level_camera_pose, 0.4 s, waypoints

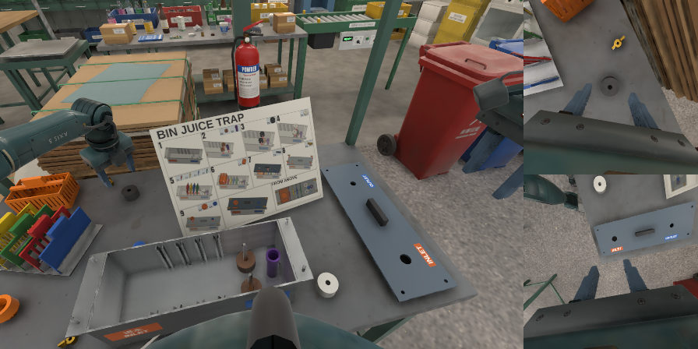R 341 256 259, 0 100 0, -22 0 97, 44. L -407 481 499, -15 98 9, 53 0 85, 66. Base. Camera 572, 0 69 72, 100 0 0
R585564315500600500478500597044 L398620375485598509553500585066 B500500500

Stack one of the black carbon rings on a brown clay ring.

L399637375485599508553501585066
